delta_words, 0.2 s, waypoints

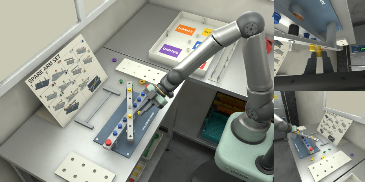R 21 942 754, -69 60 -40, 56 10 -82, 13. Camera 1089, 0 73 68, 100 0 0

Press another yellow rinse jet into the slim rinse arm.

R left 20 down 1 near 23 tipnear 9 cw 1 tipleft 8 close 13
